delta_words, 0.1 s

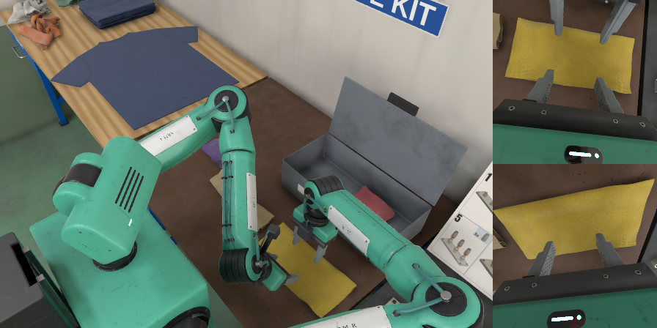R 140 934 598, -11 99 -10, 65 0 -76, 65. L 74 935 543, 49 77 41, 64 0 -77, 65. Base. Camera 1012, -1 71 70, 100 2 0

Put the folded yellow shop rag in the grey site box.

R left 2 down 16 near 1 tipnear 1 tipleft 1 open 1 L right 7 down 15 away 6 tipaway 1 tipright 1 open 1 B500500500
